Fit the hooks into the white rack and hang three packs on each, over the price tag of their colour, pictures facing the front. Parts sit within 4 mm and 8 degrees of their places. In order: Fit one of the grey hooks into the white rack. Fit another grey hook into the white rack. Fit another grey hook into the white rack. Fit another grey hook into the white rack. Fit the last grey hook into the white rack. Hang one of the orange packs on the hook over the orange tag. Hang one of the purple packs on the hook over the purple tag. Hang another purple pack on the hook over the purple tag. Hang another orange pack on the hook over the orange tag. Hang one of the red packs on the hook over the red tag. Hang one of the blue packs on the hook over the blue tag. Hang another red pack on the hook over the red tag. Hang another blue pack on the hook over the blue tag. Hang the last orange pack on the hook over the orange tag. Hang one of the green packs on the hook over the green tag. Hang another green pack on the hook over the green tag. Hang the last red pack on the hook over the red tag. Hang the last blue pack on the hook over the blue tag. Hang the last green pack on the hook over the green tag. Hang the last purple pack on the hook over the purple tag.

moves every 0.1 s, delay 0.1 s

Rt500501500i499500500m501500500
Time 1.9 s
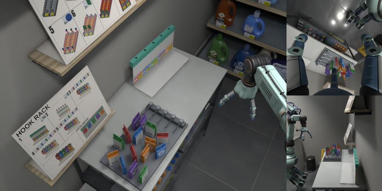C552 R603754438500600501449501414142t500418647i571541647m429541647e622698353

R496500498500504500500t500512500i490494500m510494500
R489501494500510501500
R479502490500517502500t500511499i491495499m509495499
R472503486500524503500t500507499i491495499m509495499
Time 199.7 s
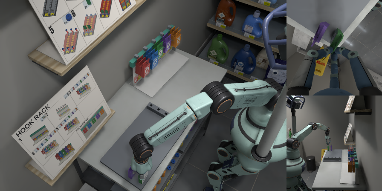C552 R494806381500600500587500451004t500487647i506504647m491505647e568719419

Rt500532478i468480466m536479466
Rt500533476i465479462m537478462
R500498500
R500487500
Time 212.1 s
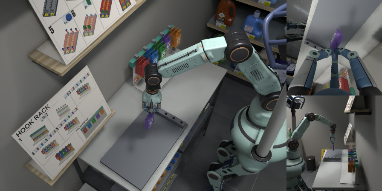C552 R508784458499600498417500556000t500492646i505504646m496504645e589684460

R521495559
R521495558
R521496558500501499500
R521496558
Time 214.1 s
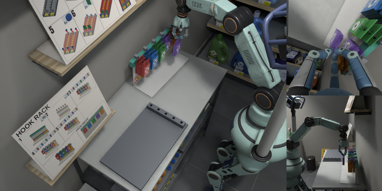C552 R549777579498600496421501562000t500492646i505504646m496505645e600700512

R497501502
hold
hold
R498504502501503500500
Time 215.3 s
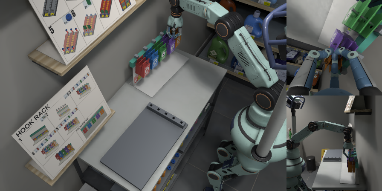C552 R542781586498600499424499565000t500492646i505504646m496505645e594711517

hold
hold
Rt500524484i471483474m528482474
Rt500509495i489493493m511493493
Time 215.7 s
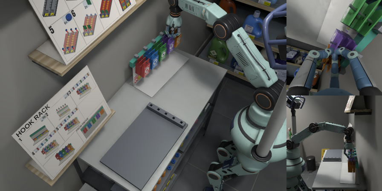C552 R541781586498600499424499565000t500492646i505504646m496505645e594711518

Rt500499500i501500500m499500500
Rt500497500i503501500m498501500
Rt500497500i503502500m497502500
Rt500498499
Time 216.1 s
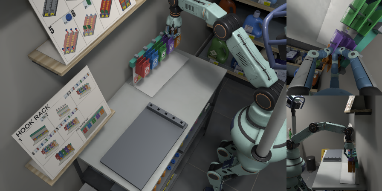C552 R541781586498600499424499565004t500488646i508505646m494506646e594711518

hold
hold
R500498500t500501500
R500489500
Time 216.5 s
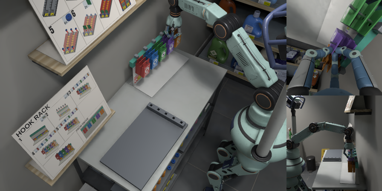C552 R541781586498600499424499565007t500487646i509506646m492507646e594711518

R501479499t500495501i506503500m493503500
R508472493t500482501i517509500m482509500
R518470486t500480500i518509500m481509500
R530474477t500486500
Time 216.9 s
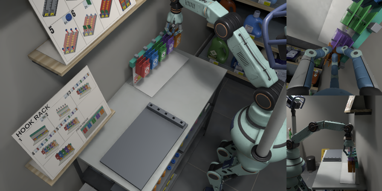C552 R543772584498600499424499565027t500477647i518511646m482511646e598703514

R539481470t500494500
R541485468
R537488471
R528491478
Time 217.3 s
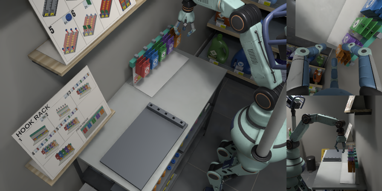C552 R559764572498600500424498565049t500467647i528516646m472516646e610684500

R519493485
R510497493
R503499498
hold
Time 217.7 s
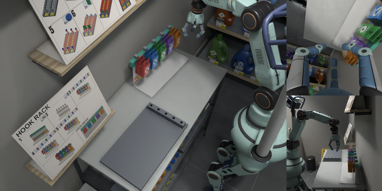C552 R567761566498600499424499565049t500467647i528516646m472516646e614680495

hold
hold
hold
hold
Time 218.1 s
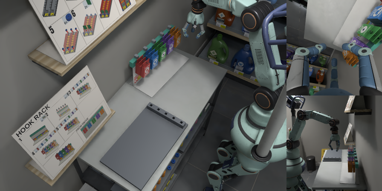C552 R566761566498600499424499565049t500467647i528516646m472516646e614680495

hold
hold
hold
hold
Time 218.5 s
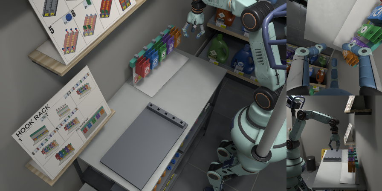C552 R566761566498600499424499565049t500467647i528516646m472516646e614680495

hold
hold
hold
hold
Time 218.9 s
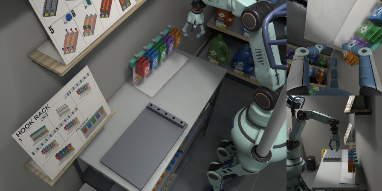C552 R566761566498600499424499565049t500467647i528516646m472516646e614680495

done
